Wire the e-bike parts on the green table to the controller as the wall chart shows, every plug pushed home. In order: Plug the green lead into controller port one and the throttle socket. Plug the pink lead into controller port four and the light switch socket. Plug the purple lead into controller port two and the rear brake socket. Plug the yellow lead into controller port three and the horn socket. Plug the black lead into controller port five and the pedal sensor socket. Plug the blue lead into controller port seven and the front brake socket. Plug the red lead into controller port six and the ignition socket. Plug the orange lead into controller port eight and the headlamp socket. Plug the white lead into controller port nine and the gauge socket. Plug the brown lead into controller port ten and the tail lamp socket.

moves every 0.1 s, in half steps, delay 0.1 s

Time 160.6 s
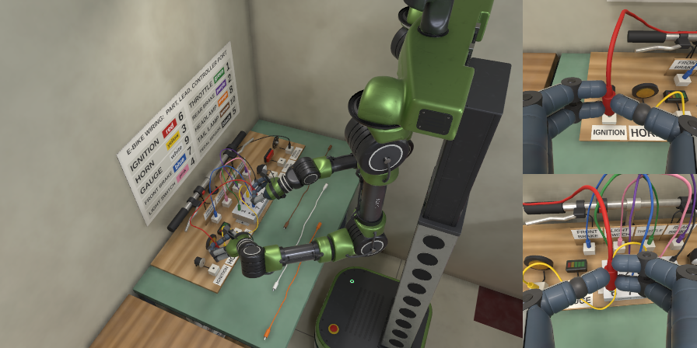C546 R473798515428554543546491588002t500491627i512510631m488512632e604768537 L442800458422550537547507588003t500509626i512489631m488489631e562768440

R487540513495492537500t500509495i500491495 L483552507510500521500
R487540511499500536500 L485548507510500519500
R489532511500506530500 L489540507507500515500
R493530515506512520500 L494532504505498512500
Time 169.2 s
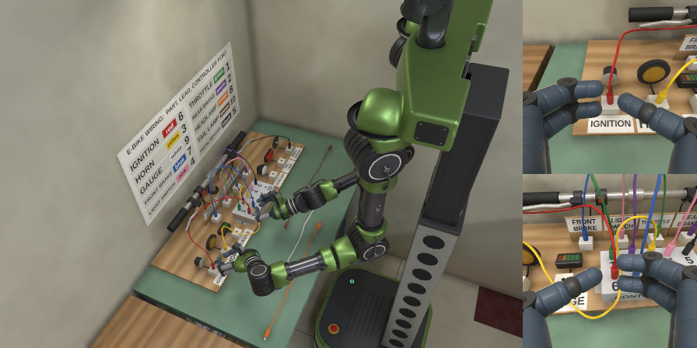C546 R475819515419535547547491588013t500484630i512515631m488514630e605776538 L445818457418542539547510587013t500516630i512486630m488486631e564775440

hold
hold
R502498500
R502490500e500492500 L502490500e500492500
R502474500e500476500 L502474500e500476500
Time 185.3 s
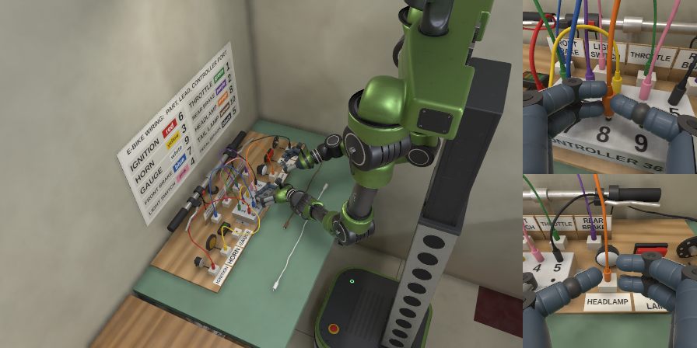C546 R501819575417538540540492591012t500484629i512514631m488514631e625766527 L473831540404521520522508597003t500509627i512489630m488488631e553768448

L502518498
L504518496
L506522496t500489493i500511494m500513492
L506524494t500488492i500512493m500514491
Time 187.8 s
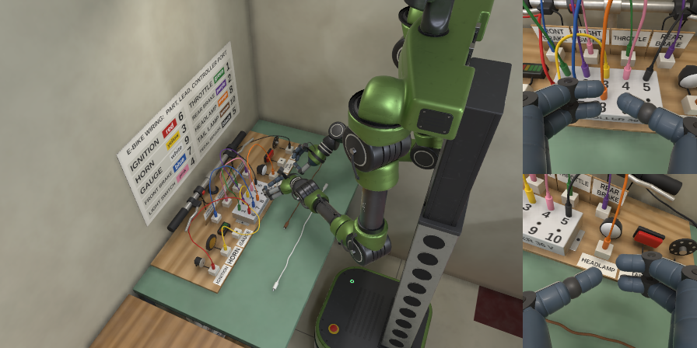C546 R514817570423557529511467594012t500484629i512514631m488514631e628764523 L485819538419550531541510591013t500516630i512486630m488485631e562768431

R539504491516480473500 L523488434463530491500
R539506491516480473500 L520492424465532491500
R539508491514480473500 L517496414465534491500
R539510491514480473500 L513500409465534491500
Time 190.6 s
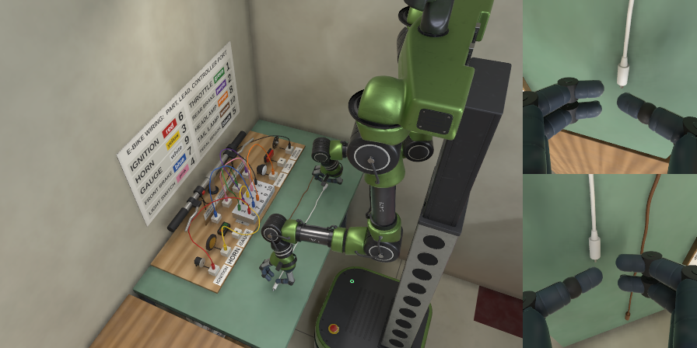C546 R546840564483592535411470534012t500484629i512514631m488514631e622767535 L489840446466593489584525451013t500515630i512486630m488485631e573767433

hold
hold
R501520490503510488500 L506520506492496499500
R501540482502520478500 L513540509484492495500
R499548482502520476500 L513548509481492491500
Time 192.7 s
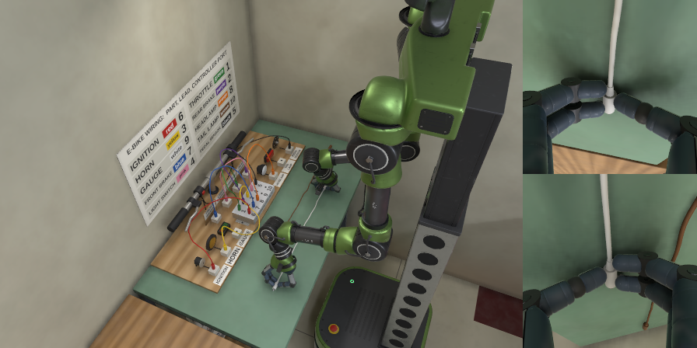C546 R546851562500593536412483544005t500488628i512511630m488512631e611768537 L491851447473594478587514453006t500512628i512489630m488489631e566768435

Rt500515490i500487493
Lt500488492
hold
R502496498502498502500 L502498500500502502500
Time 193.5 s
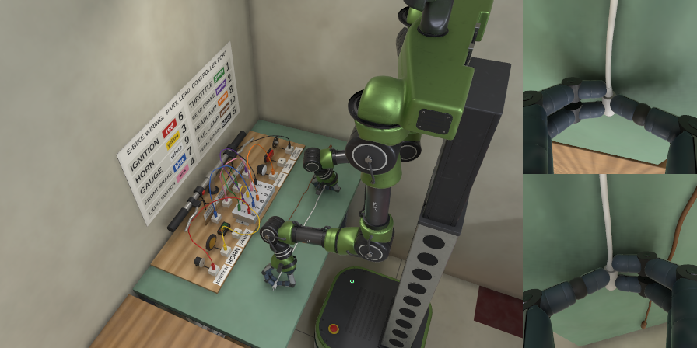C546 R546849562498593537412481543003t500491626i512510630m488512631e613768537 L491849447471593480587517453003t500509626i512489630m488489631e568768435

R480430481485522533500 L500430526535474515500
R472428480483522533500 L496428530537472513500
R468428480481524534500 L495428535537472513500t500491495i500510494m500510494
R464428479481524534500 L491428537537470511500
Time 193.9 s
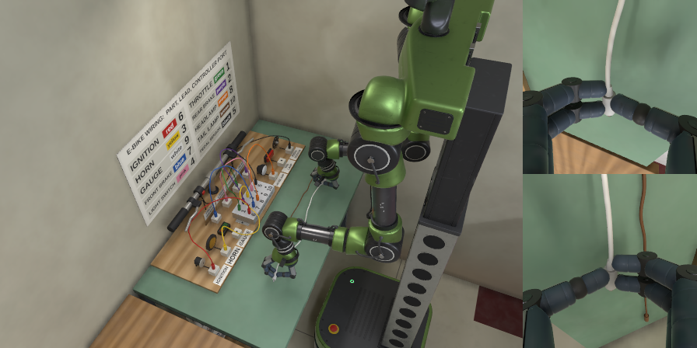C546 R542838559485594531422470554003t500491627i512510630m488511632e620767535 L491838451465593492590531469003t500509626i512489631m488489631e575767433

R460428479479524534500 L489428541537470511500
R456428477478524532500 L487428543539470509500
R454428478478524532500 L486428545539470507500t500489494i500511494m500512493
R450430476476524532500 L484430547539470507500t500490494m500511493
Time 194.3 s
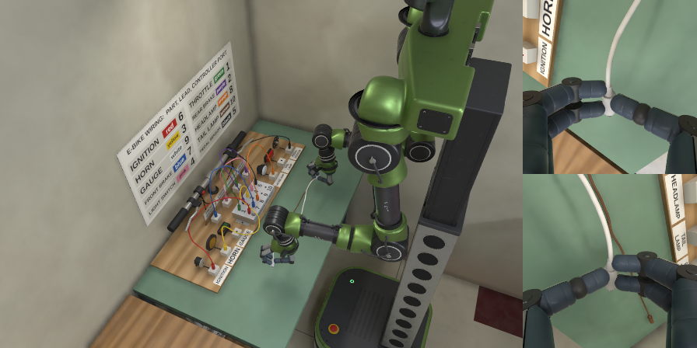C546 R536828556473593524435464566003t500491627i512510630m488511632e624766534 L489828457460592504591540489003t500509626i512489631m488489631e578766433

R448432476476524532500 L482432552539470507500t500491495i500509494m500510494
R446434476476524530500 L480434554537470507500i500510494
R444436478476526530500 L476436554537470505500
R442440478474526528500t500510494i500490494m500489493 L474440554539470505500t500490494i500511493m500511493
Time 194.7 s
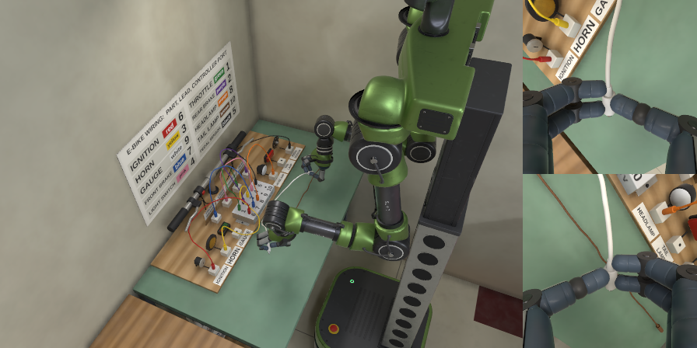C546 R526815551458589516454463581003t500491627i512510630m488511632e624766533 L486815467454587517589543517003t500509626i512489631m488489631e579766434

R440444481474526528500t500509495i500491495 L472444554539470505500t500488493i500512493m500513492
R438448483474524528500 L472448556539470505500t500487492i500513492
R438452483474526530500 L470450557537468505500t500488493i500512493
R441456485474526528500 L470456555538468503500t500491495i500510494m500511494
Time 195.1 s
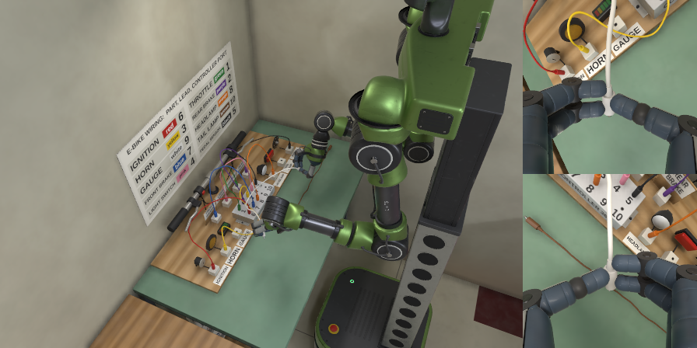C546 R517806548448584512470469590003t500491627i512510630m488511632e623767533 L481806475449582525583540539003t500509626i512489631m488489631e578766434

R441462487474526528500t500511494i500489494m500488493 L468462553536468503500t500489493i500512493m500512492
R441466489476526528500t500512493i500488493m500487492 L468468551539468505500t500488492i500513492m500513492
R441474491476526530500t500511494i500489494m500488493 L466472551537468505500t500487491m500514491
R441478493476526530500t500512492i500488493m500487491 L466478547537468505500
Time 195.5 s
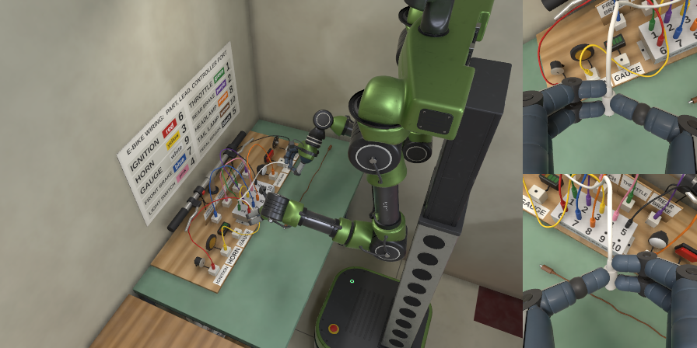C546 R505799545435576509491480598002t500491627i512510631m488512632e621767534 L475798486441574532572530563003t500509626i512489631m488489631e577766433

R444486496476526530500t500513491i500487492m500485491 L465484545537468507500
R446492500476526530500 L463492541537468507500
R448498502476528530500 L463500539537468507500
R454514504484522531500 L464518533535474513500
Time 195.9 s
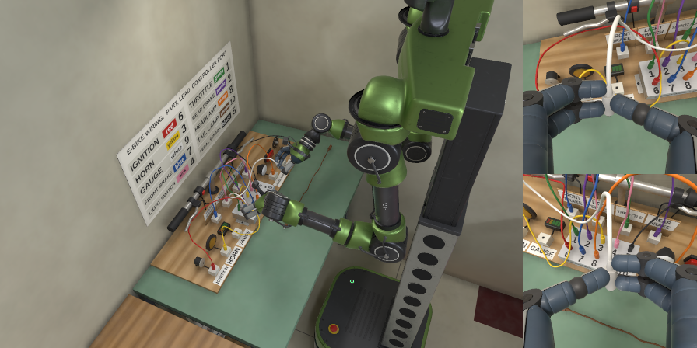C546 R495796545425565510508494600002t500491627i512510631m488511632e621767534 L469795494433566535558516580003t500509626i512489631m488489631e577766432

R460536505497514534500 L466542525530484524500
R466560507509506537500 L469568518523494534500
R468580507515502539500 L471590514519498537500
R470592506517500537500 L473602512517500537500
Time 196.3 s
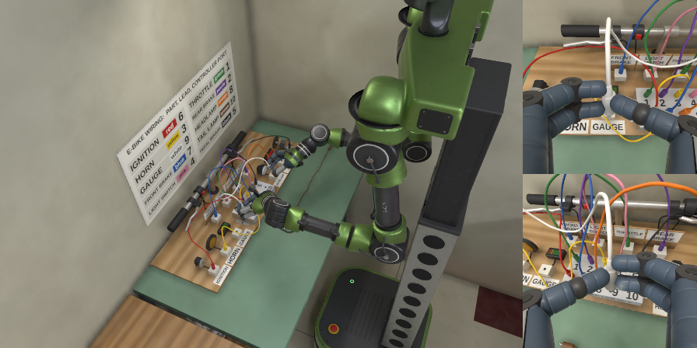C546 R488799546417553514518502598002t500491627i512510631m488511632e621767534 L463799498425554537547506588003t500509626i512489631m488489631e577766431

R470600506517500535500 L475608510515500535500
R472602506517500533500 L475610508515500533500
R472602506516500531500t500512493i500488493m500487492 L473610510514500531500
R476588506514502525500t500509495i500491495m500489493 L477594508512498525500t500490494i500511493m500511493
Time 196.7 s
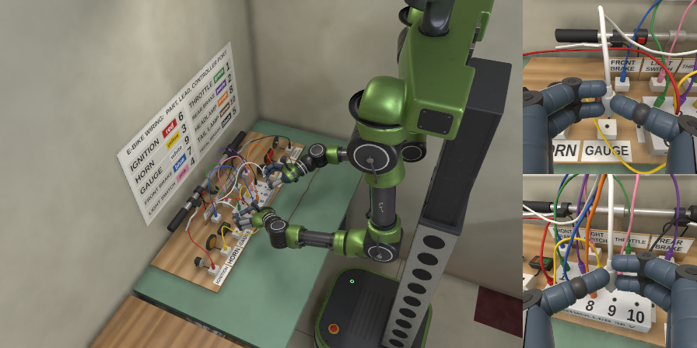C546 R482813547407534518518497598002t500491627i512510631m488511632e616768536 L458815501415534541546507589003t500509626i512489631m488489631e572767433

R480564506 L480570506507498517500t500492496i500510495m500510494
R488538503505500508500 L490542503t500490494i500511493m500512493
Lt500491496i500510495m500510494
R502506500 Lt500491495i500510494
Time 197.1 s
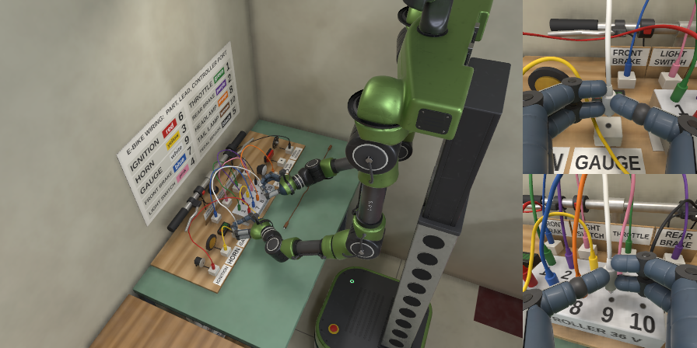C546 R477828548404520521519492598002t500491627i512510631m488511632e605768538 L453830503411519542544507589003t500509627i512489631m488489631e561768438

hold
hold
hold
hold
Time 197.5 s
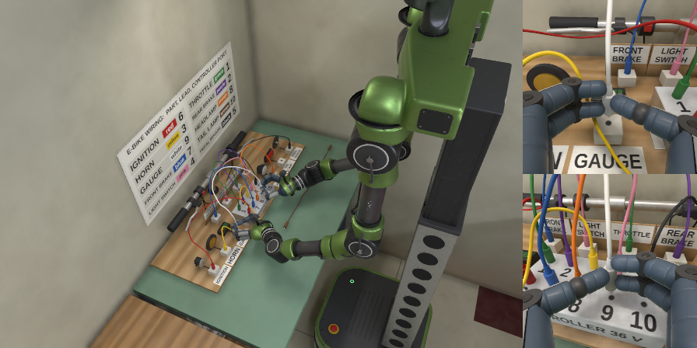C546 R478828548404519520519492598002t500491627i512510631m488511632e604768538 L453831503411519542544507589003t500509627i512489631m488489631e560768438

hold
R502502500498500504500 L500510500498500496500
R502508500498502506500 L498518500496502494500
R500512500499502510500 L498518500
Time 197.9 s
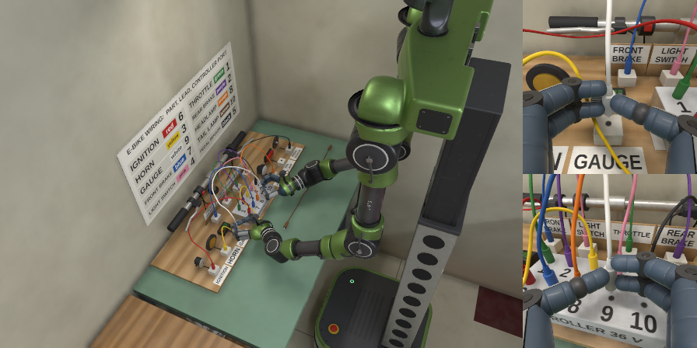C546 R477829548404519520519492598002t500491627i512510631m488511632e604768539 L453831503412520542544507589003t500509627i512489631m488489631e560768438

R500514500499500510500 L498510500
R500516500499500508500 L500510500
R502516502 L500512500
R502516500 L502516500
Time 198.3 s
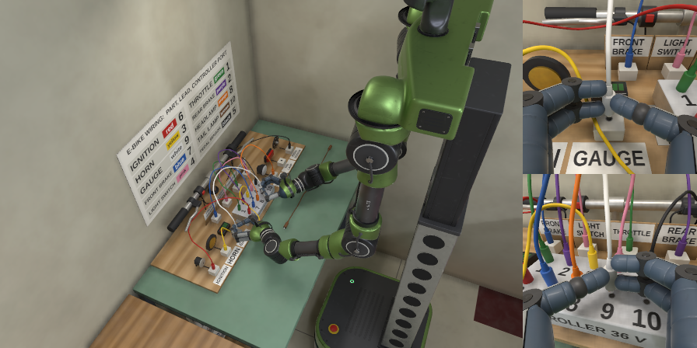C546 R477831548403514520520494598002t500491627i512510631m488511632e601768539 L453834503412522543545508589003t500509627i512489631m488489631e558768439

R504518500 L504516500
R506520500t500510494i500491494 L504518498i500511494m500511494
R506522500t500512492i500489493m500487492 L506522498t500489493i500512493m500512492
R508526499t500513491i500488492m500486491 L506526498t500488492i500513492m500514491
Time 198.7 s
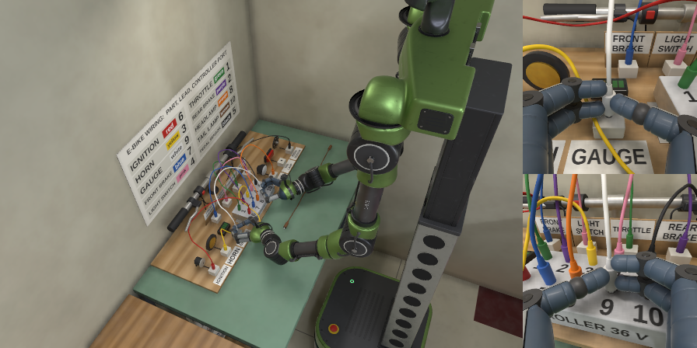C546 R477833548403513520520494598002t500491627i512510631m488511632e598768540 L453836503412522543545508589003t500509627i512489631m488489631e556768439

R510528499t500514491 L508528495t500487491
Li500514492
L508520495
hold
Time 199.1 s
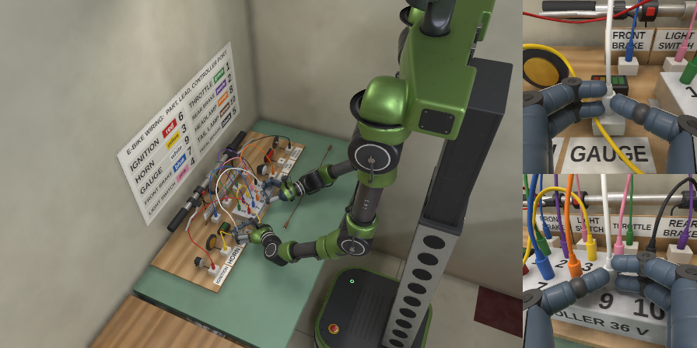C546 R478835548403512520520494598002t500491627i512510630m488511632e596768540 L453837503412521543545508589003t500509626i512489631m488489631e554768440

hold
hold
R504508500t500512492i500489493m500487491 L504510498t500489493i500512493m500513492
R502500500t500505497i500495497m500493495 L502502500t500495497i500506496m500507495
R502498500t500497501i500502499m500500498 L502500500t500504502i500499499m500500498
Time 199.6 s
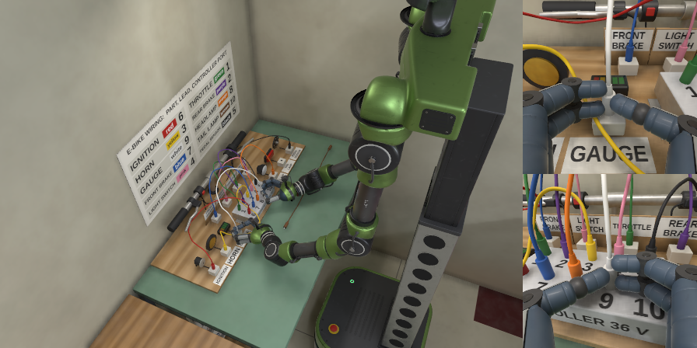C546 R478835548403512520520495598002t500491627i512510630m488511632e596768540 L453837503412521543545508589003t500509626i512489631m488489631e554768440

R506494498t500494503i500504501m500503499 L506496498t500507503i500497500m500497499
R524472494498504494500t500493503i500505501m500503499 L519472490498500496500t500507504i500497500
R541444489497508490500t500493503 L535442483497500492500t500506503i500497500m500497500
R557422485492514481500t500497501i500502500 L546416478493500485500t500502501i500499500
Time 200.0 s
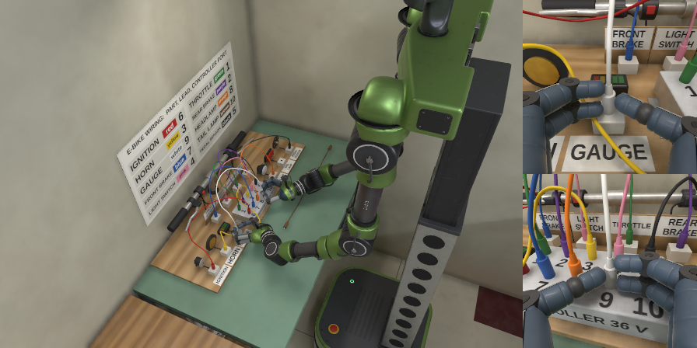C546 R478834548403514521520494598007t500488628i512512630m488513631e600768539 L453837503412522543545508589009t500513628i512487631m488487631e557768439

R563414485492520473500t500499500 L550404478488500479500m500499500
R558424493495516468500t500501499 L549412480482502475500t500499499m500501500
R552442504501508468500 L545430480478506478500m500501500
R548462520512494469500 L539454487471512482500
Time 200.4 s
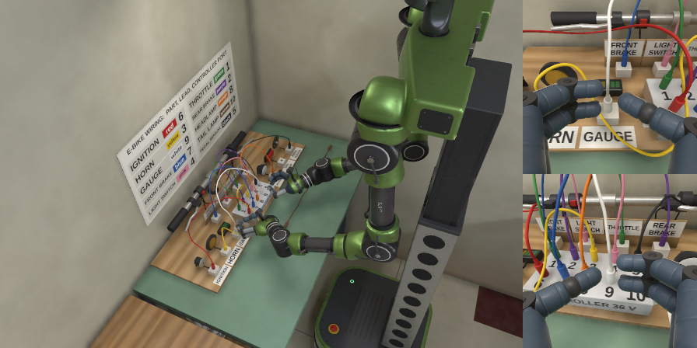C546 R488822545408528528527495596014t500484630i512515631m488515631e620767536 L461823499416535542547509588014t500516630i512485631m488485631e573767433

R549480534517484467500 L536474493467518489500
R552490548521478466500 L534488501463524493500
R559496558523476464500 L537494505461526495500
R563500567523474466500 L539498507461528495500
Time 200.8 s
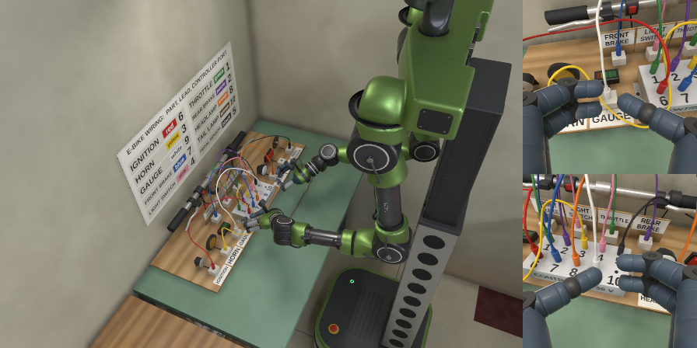C546 R496817550413543525519483597013t500484629i512515631m488515631e628766533 L468817498423549542556520581013t500516629i512486631m488486631e579766431

R568502575523474464500 L541500511461528495500
R571504583523474464500 L541502515462528497500
R571506589523474464500 L541506517462526497500
R574508593523472466500 L540508519462526497500
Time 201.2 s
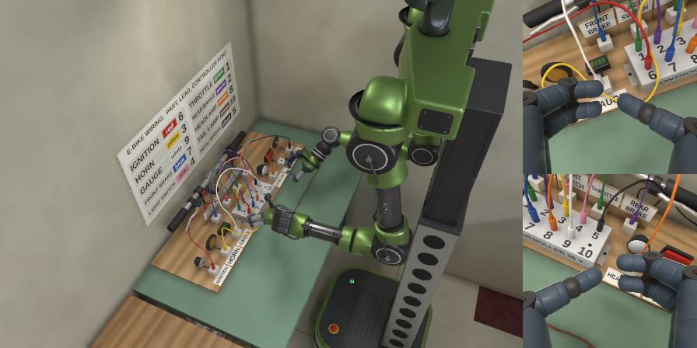C546 R507817561419556519500468595013t500484629i512515631m488515631e626765527 L474817500431559541568534565013t500516629i512486631m488486631e578766429

R576510596523472466500 L540510521461526495500
R576512598523472466500 L542512523461528495500
R576514600523474464500 L542514523461528495500
R574518602523474464500 L542516525461528495500
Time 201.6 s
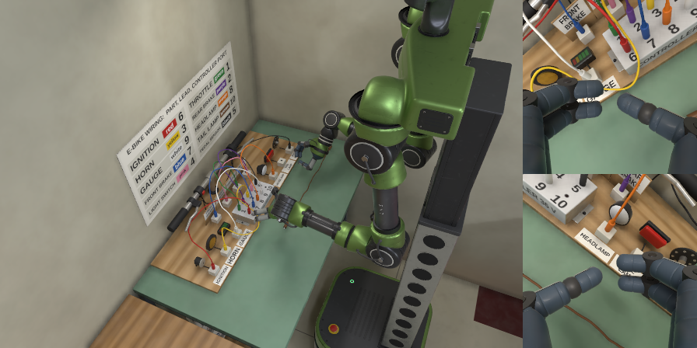C546 R518819575427567515481459589013t500484629i512515631m488515631e619767526 L480819503437568538576544547013t500516629i512486631m488486631e574766428

R574518602523472464500 L542518525461526495500
R572522601523472464500 L540520525461526495500
R572524597523472464500 L540524525459526495500
R568526593523472466500 L538524523461528495500
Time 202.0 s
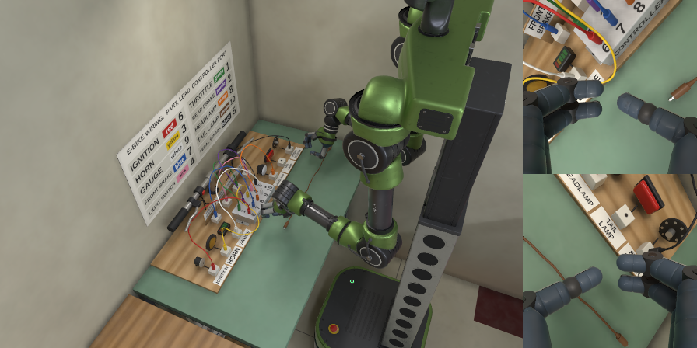C546 R532822594441580515456453577013t500484629i512515631m488515631e611768532 L488823507445578530584551521013t500516629i512486631m488486631e569767429

R565528589523472466500 L538526523461528495500
R561530583523472466500 L536528519461528495500
R558532576523472464500 L534530519461526495500
R552532568523472464500 L529532518461526495500
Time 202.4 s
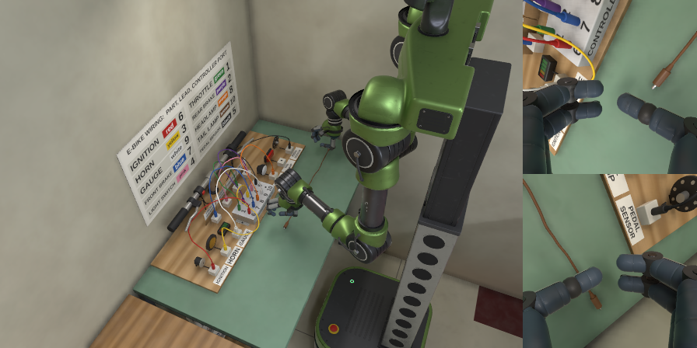C546 R544827609455587518437455563013t500484629i512515631m488515631e606768539 L494827511451585520586551496013t500516629i512486631m488486631e562768434

R545534561523472464500 L527534516461526495500
R538538549523472466500 L525536514461528495500
R531540540523470466500 L523538510462528497500
R526542526523470466500 L519538507462528497500
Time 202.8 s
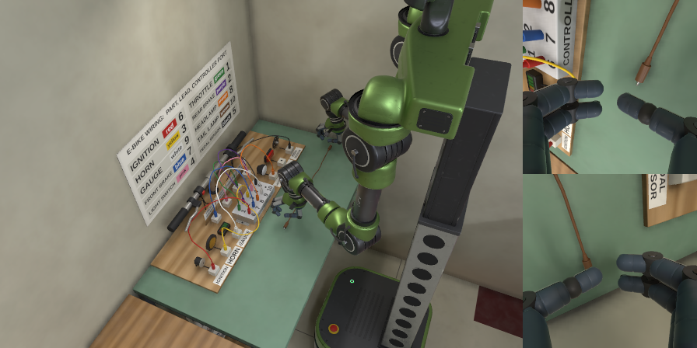C546 R552832619468592523422461548013t500484629i512515631m488515631e603768544 L498832513454589509585546475013t500516629i512486631m488486631e556768442

R519540515524474468500 L516538503464526497500
R513528507516482477500 L510526501474518496500
R506514502509490487500
hold
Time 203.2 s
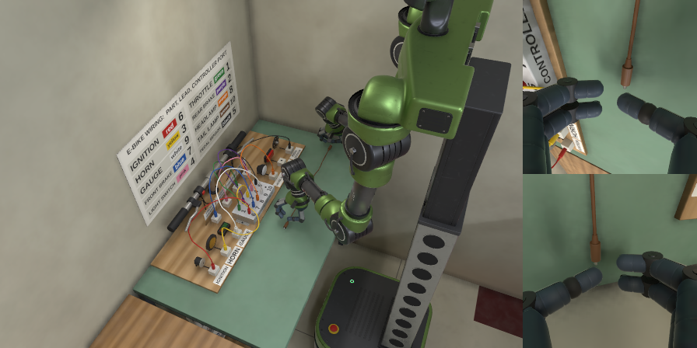C546 R556840624482593531408473529013t500484629i512515631m488515631e601768544 L502840514457590495580536452013t500516629i512486631m488486631e552767450

hold
hold
R502510494504508494500 L502510500493496492500
R501520492505514490500 L504522502487494487500
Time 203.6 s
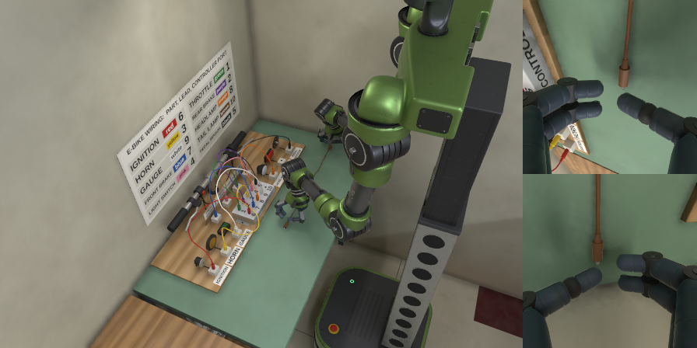C546 R557841624484593532407475527013t500484629i512515631m488515631e601768544 L502840514457590494579534450013t500516629i512486631m488486631e551767451

R501528490505520486500 L504530504482492481500
R501530490505520486500 L504534504480490479500
R501532492501516486500 L504534502484492481500
R502532494499510486500 L504532500489494485500
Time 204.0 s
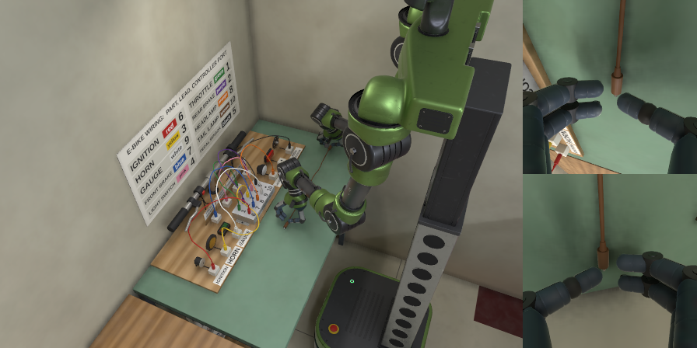C546 R557845623493593536409480535013t500484629i512515631m488515631e599768546 L502844515465593484584523451013t500516629i512486631m488486631e547765459

R502530496497506490500 L504530498493496491500
R502526496 L502526496498498494500
R502518496 L502518498
hold
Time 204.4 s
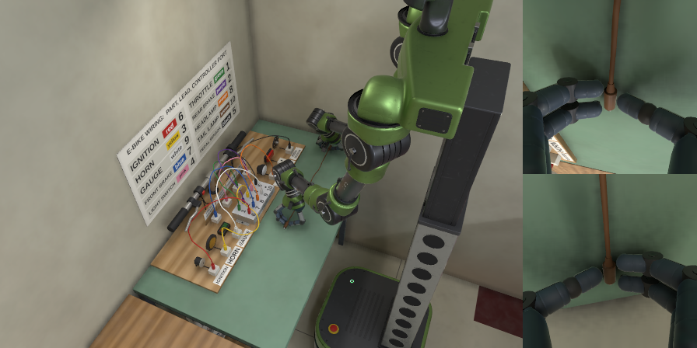C546 R557850623501594535409486540013t500484629i512515631m488515631e595767550 L503850515472594478587514452013t500516629i512486631m488486631e543763465

Rt500500501
R500504498 L500504498t500501502
Ri500499500
Rt500498502 Lt500502502
Rt500503502i500495501m500495500 Lt500497501i500505500m500505500
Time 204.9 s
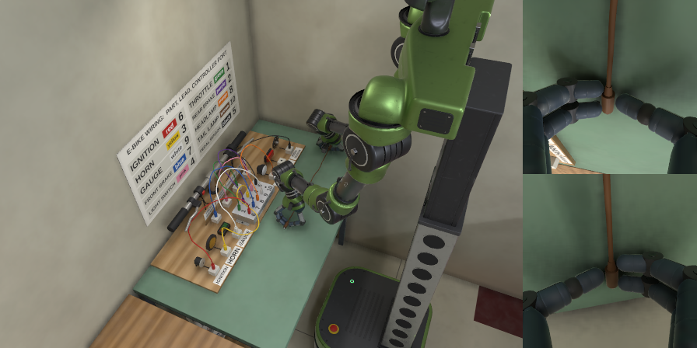C546 R557851623501594535409487540011t500486628i512515630m488515631e595767550 L503850515473594479587514452011t500514628i512485630m488486631e543763466

hold
Rt500504501i500495500m500495500 Lt500497501m500505500
Rt500499500i500495500m500500499 Lt500501501i500500501m500501500
Rt500505497i500496498m500495497 Lt500495497i500504498m500505497
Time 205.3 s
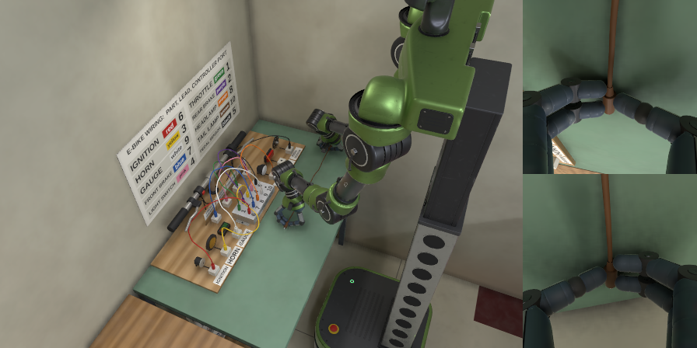C546 R557850623501594535409486540006t500488629i512511631m488512632e595767550 L503850515473594479587514452006t500512629i512489630m488489631e542763466

Rt500512492i500491495m500489494 Lt500489493i500508496m500510494
Rt500517489i500487493m500486492 Lt500485489i500512493m500513491
Lm500514491
hold
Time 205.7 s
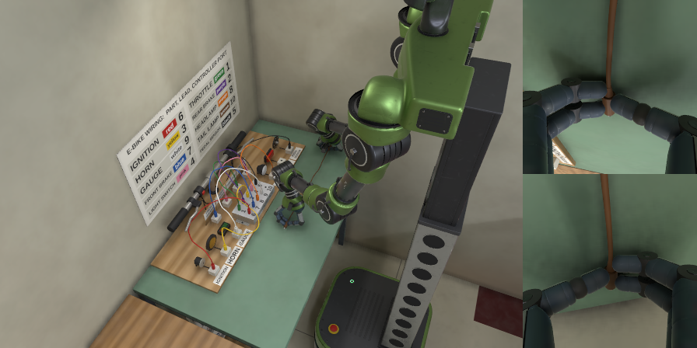C546 R557851623501594535409486540003t500491627i512511629m488512631e595767550 L503851515473594479587514452003t500509626i512489629m488489631e542763466

Rt500513491m500485491 Lt500488492
R502496496502500502500 L502496498500500502500
R504486496502498506500 L504486496502502506500
R501470492503502514500 L504468500509496509500
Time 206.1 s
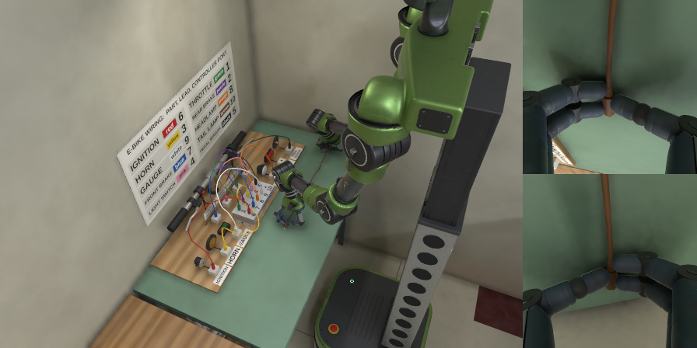C546 R557851623501594535409486540003t500491627i512511630m488512632e595767550 L503851515473594479587514452003t500509626i512489629m488489631e543763465

R495452486498510524500t500512493i500489494m500486492 L505448508517486513500t500491495i500509496m500511494
R488440479494518531500t500509495i500491495m500489494 L503436516525476514500t500492496i500508496m500510494
R482434475491524535500 L502430520529470514500
R478434474491524535500 L500428524531468514500
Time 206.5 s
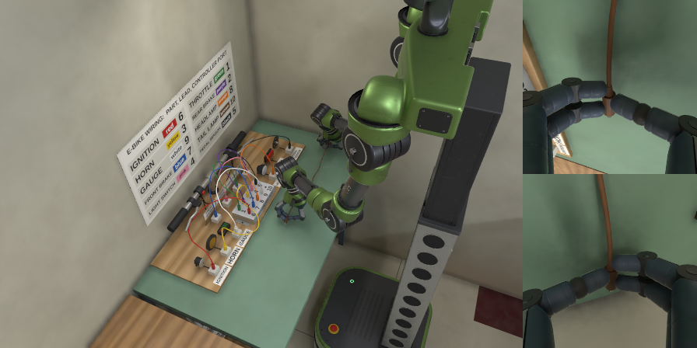C546 R556843621491593534415475545002t500491627i512510631m488512632e600768546 L503843517468594486589525461003t500509626i512489630m488489631e546765459

R474436472489524537500t500511494i500490494m500488493 L498428528531466512500
R472436472489524537500t500512492i500488493m500486491 L498430530533466513500t500490494i500510494m500511493
R470436470489524537500t500511494i500490494m500488493 L501432532533468513500t500491495i500509495m500511494
R470436470487526537500t500512492i500488493m500486491 L501432532533468513500t500492496m500510494
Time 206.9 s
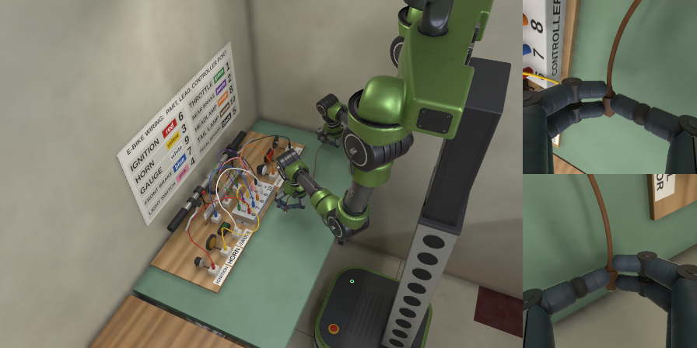C546 R551833616476592531429461559002t500491627i512510631m488512632e604768541 L503831522463593496592536484003t500509626i512489630m488489631e550767453

R469436468487524537500t500514491i500487492m500485491 L501432534531468514500
R467438466487524537500 L499434534531466512500
R465440467485524537500 L497436536531466512500
R461440467485524535500m500485490 L497438538533468513500
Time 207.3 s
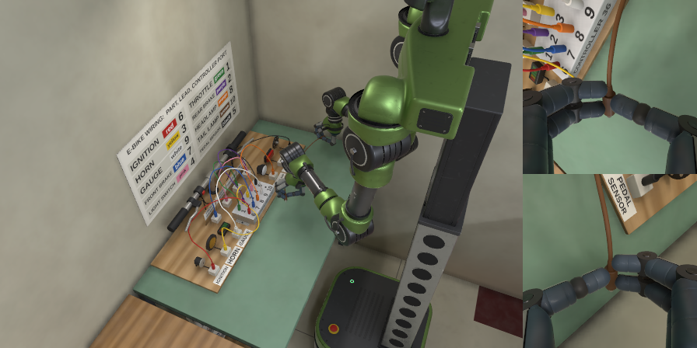C546 R546823612463588530445454569002t500491627i512510631m488512632e607768537 L503821527457590503590543506003t500509626i512489630m488489631e553768448

R461442465485524535500 L497442538533468513500
R459442465483524535500 L497444538533468513500
R459444465483524535500 L495446539533468513500
R457446467483524535500 L495448539533468513500
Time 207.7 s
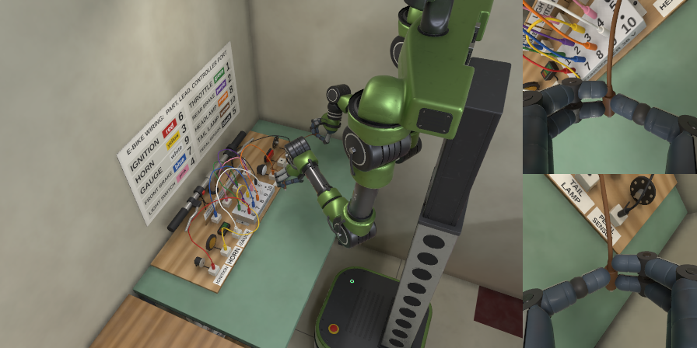C546 R538813606449581528468451581002t500491627i512510631m488512632e609768534 L502810535448585511582546534003t500509626i512489630m488489631e554768446

R457450467481524536500 L493452539533468513500
R455452467481524536500 L493458537531468514500
R455456467479524534500t500512492i500488493m500486491 L493460537531468514500
R453458470478524532500t500513491i500487492m500485490 L493464535533468513500
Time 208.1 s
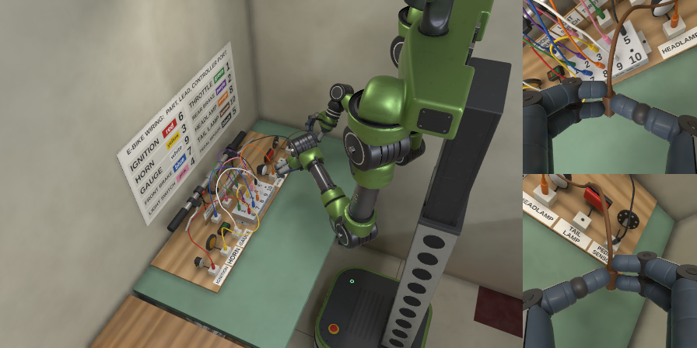C546 R531805602439574528487455588002t500491627i512510631m488512632e611768531 L500803541440579515572544554003t500509627i512489630m488489631e555768445

R454462472478526532500 L493468535533468513500
R454468472478526530500 L491474533533466513500
R456472473476528528500 L488480531531466514500
R456478477476528526500 L486484529531466514500
